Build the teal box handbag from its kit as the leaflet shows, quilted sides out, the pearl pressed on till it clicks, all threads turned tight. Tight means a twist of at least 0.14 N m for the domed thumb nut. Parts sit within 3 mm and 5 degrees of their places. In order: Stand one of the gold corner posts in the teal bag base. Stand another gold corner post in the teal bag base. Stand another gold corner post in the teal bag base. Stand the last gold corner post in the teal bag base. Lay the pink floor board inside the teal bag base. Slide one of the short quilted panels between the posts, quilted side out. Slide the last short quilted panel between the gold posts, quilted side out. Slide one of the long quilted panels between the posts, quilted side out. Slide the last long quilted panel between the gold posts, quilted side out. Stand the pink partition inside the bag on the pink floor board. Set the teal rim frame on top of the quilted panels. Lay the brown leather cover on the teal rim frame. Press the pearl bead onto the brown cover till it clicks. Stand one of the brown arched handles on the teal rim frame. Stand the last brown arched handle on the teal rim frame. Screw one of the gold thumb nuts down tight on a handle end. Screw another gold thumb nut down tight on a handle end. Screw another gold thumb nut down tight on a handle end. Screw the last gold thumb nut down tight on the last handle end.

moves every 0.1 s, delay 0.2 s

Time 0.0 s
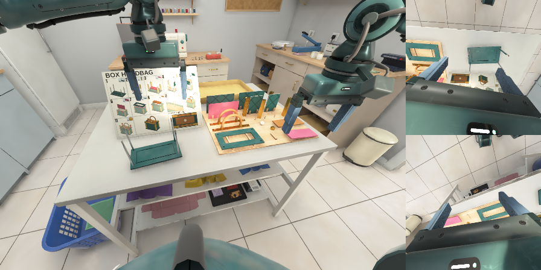C539 R562556319499600500400499493110e607492260 L469545339501600499400501494110e413501290 E496540

hold
R500498500 L500498500
R500493500e500493500 L500493500e500493500
R500486500e500485500 L500485500e500485500
R500479500e500479500 L500479500e500479500
R500475499e500478499 L500475500e501477500
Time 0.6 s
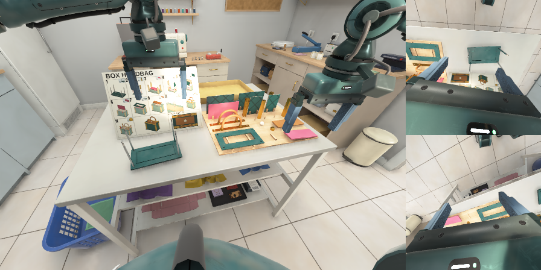C539 R562554319499600500400499493110e607491260 L469543339501600499400500494110e413501290 E496540

R500474500e500477499 L500474500e501477500
R500476500e500478500 L500476500e500478500
R500478500e500478500 L500479500e500478500
R500478500e500478500 L500478500e500478500
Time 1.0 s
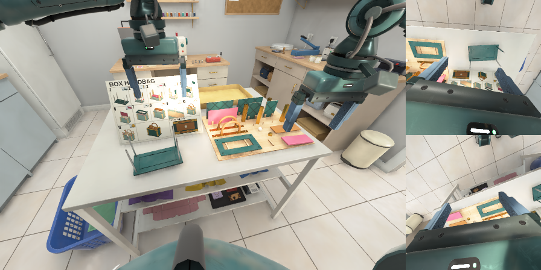C540 R567551323499600500400499493110e613489264 L474540343501600499400500494110e419498293 E496540

R500479500e500478500 L500478500e500478500
R500478500e500478500 L500478500e500478500
R500479500e500478500 L500480500e500478500
R500478500e500478500 L500479500e500478500
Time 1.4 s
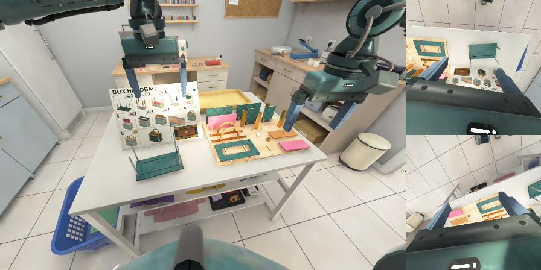C539 R562552325499600500400499493110e608490266 L468541345501600499400501493110e414500295 E496540

R500479500e500478500 L500479500e500479500
R500482500e500479501 L500481500e499480500
R500489500e501484502 L500489500e498485501
hold
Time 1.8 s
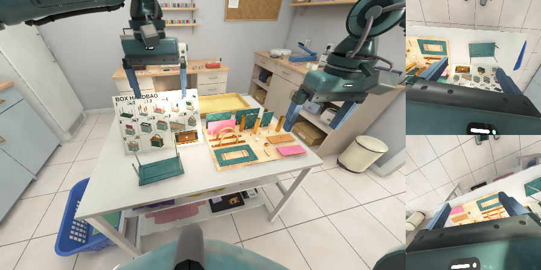C540 R568556322499600500400499493110e614494263 L475545342501600499400500494110e420504292 E496540

hold
hold
L500498500
hold
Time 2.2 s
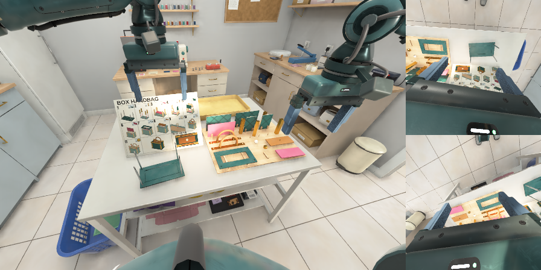C540 R564556324500600500400500493110e610491266 L471545345501600499400500494110e415501295 E496540

B501499501
B504496509
B509491521
B515485535
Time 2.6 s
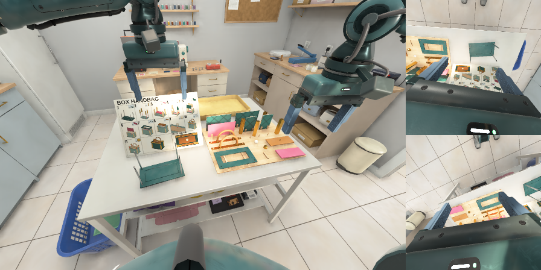C540 R564555325499600500400499493110e610491266 L471544345501600499400501494110e415501295 E496540

B520480548
B525475558
R500500501 B529472566
B532470572
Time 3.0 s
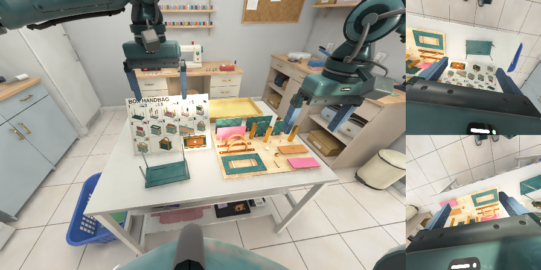C540 R564560325499600500400499491110e611495263 L471548343501600500400501492110e417505293 E496540

B534469577
B534468577
B533468576
B531470571
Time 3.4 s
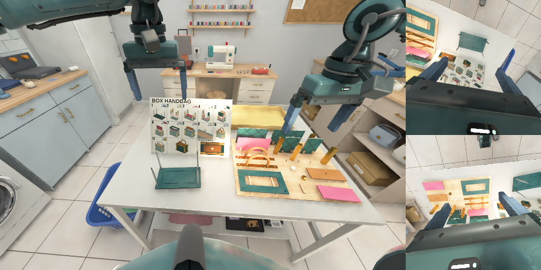C540 R565556324499600500400499490110e612492261 L471545342501600500400501491110e417502291 E496540

B529473565
B525477556
B520481546
B514486534
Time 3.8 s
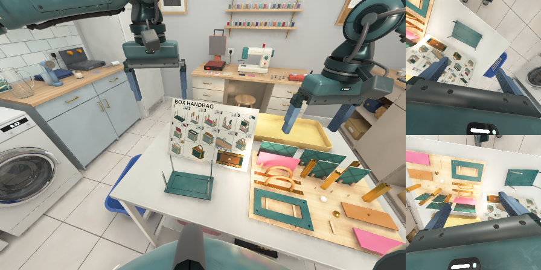C540 R564557325499600500400499492110e610493263 L470546344501600499400501492110e416503293 E496540

B508492520
hold
hold
hold
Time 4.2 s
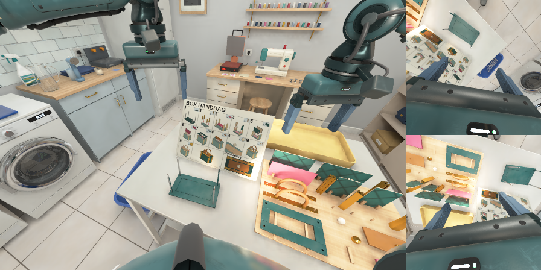C540 R565557320499600500400499494110e611493261 L472546341501600499400501495110e416502292 E496540

hold
hold
hold
hold
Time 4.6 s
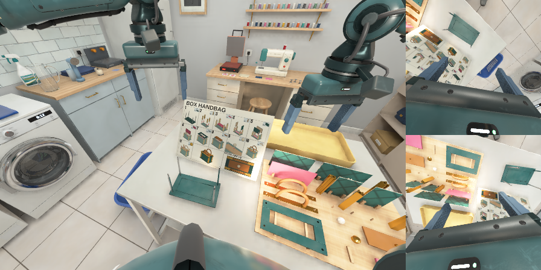C540 R565555323499600500400499493110e611491264 L472544343501600499400501494110e417501294 E496540

hold
E488503
E462509
E432516
E412521
E413521
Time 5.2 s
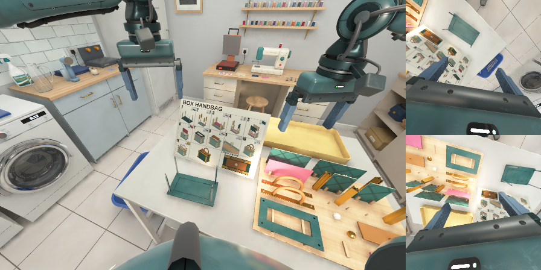C540 R563557322499600500400499492110e610493263 L470546341501600499400500493110e415502290 E494541

E436515
hold
hold
hold
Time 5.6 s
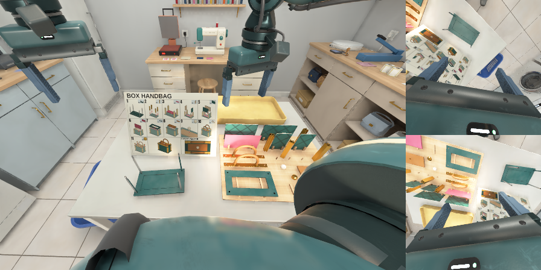C545 R528556341499600500409499458110e592491302 L434545327501600500409500459110e399501261 E476545

hold
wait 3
R501500500
R503499502501502500500
R507498505501506500500
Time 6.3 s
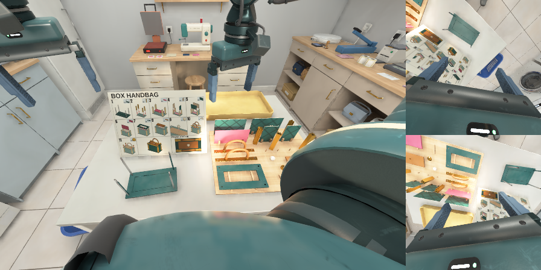C546 R516554344499600500413499451110e583490311 L423543323501600500413501451110e394499254 E471546

R512497508502509500500
R517496510503512500500e509500491
R522496512503516500500e511499489
R526495514504519500500e513501488
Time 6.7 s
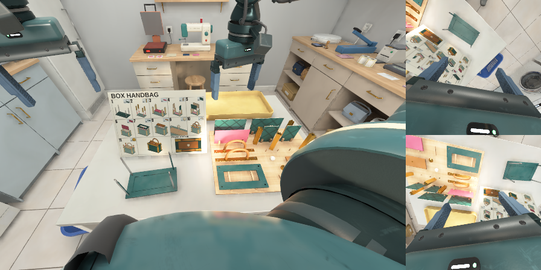C546 R519553346499600501409500458110e585490310 L423543323501600500413501451110e394499254 E471546

R531495515504522501500e516503486
R535495515504525501500e518505484
R538496514504528502500e519506483
R541498513504530502500e520508483
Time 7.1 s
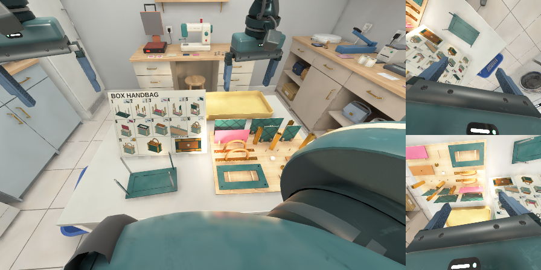C546 R528552351500600506402501479110e591491305 L423543323501600500413501451110e394499254 E471546

R543501512503531503500e521511482
R545504510503532504500e521514483
R546507508502533504500e521517483
R544511506501534505500e520519485
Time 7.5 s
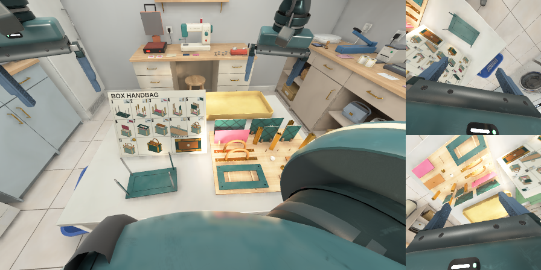C546 R547551358500599512404497526110e599495297 L423543323501600500413501451110e394500254 E471546

R542515504500534505500e519522486
R539519502499534505500e517524489
R535522501498533505500e516526491
R530525500497532505500e514526493
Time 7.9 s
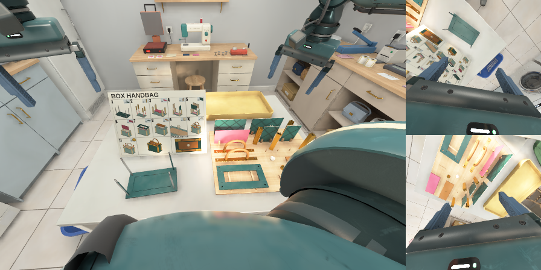C546 R565555361498599514428489569110e608503291 L423543323501600500413501451110e394500254 E471546

R525528500497531505500e511527496
R520529500496529504500e509527499
R515529500496527503500e507527502
R510529500496526503500e506526502
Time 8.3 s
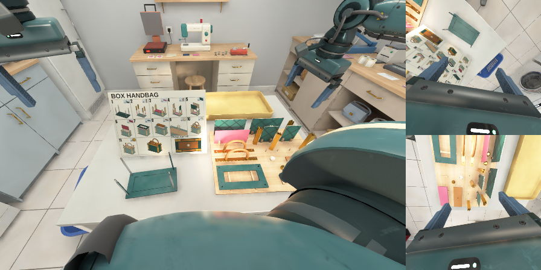C546 R578566361496599511469488594110e614515287 L423543323501600500413501451110e394500254 E471546

R506528500496524502500e504525504
R503526501496522501500e501522508
R501525502496520501500e500519508
R499522503496518500500e499517509
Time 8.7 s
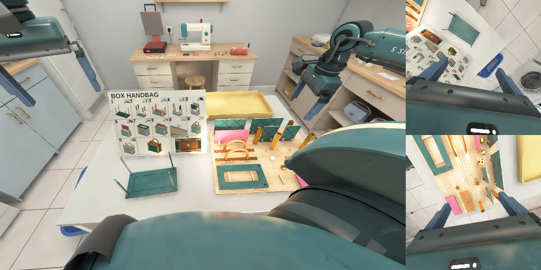C546 R583578361495600507507493600110e617525288 L423543323501600500413501452110e394499254 E471546

R498519504497516499500e498515510
R497516504498515499500e498513509
R497514503498513498500e497509509
R497511503498511498500e497506509
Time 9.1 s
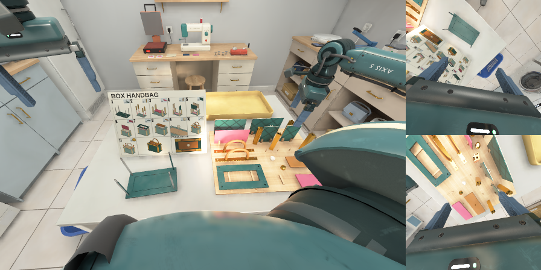C546 R583587362496600503534499594110e616533292 L423543323501600500413501451110e394499254 E471546

R497510503499509498500e498506508
R497507503500508498500e498505506
R498505502500506499500e499503504
R499504501500504499500e500503504
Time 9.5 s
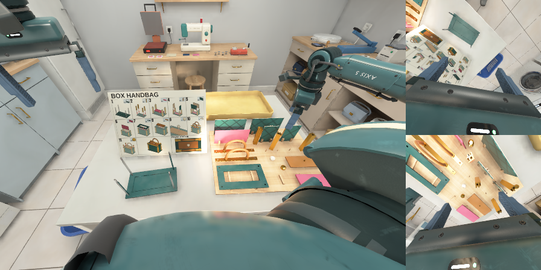C546 R582592364498600500550500587110e615536295 L423543323501600500413501451110e394499254 E471546

R499502501
R499501501500501500500
R500500500
hold
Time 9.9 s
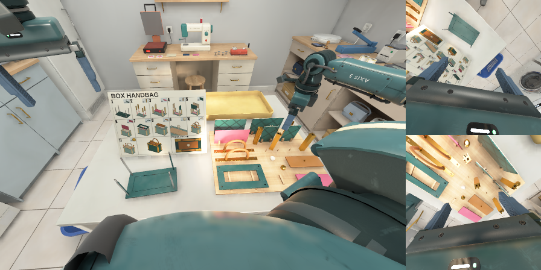C546 R581594364500600500555500583110e615537297 L423543323501600500413501451110e394499254 E471546

hold
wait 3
R500502500500500500460
R500505501500500500460
R500510502500500500460
